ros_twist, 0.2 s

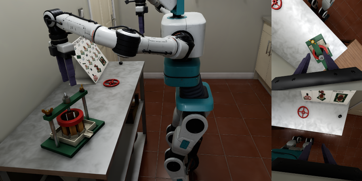R 295 -265 303, 0 0 -100, 0 -100 0, 44. L 520 402 261, -1 0 -100, -80 61 1, 57. Base. Camera 75 1197 641, 17 -87 -46, -98 -16 -7

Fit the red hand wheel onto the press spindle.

right_twist: {linear: {x: 0.000, y: 0.000, z: 0.000}, angular: {x: 0.00, y: 0.00, z: 0.00}}
right_gripper: {position: 0.044}
left_twist: {linear: {x: -0.033, y: -0.231, z: -0.036}, angular: {x: 0.01, y: 0.03, z: 0.44}}
left_gripper: {position: 0.060}
cmd_vel: {linear: {x: 0.000, y: 0.000}, angular: {z: 0.00}}
